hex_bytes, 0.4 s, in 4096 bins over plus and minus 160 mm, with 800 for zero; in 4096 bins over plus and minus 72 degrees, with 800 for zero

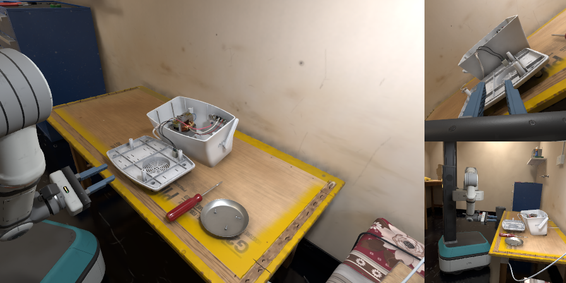R -272 450 544, 67 -1 75, 63 55 -55, 28. Base. Camera 528, 2 52 85, 100 -4 0

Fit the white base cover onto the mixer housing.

7756E47EB7FC7F1873BDB800800800
